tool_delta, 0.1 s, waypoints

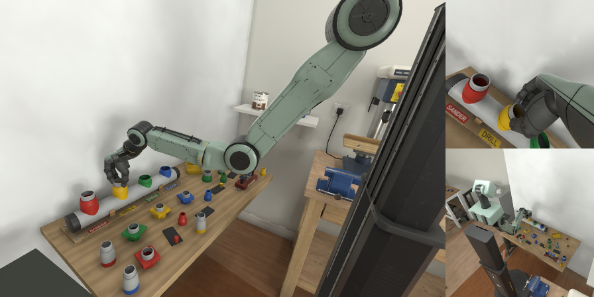R -363 476 716, -1 100 4, -86 -3 50, 32, tips 20 29 148, 31 80 150, 8 82 150, -14 52 67. Base. Camera 610, 4 38 92, 99 -10 0

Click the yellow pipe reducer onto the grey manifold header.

R500500500500500499486t500501500i500500501m500500501r500500500 B500500500
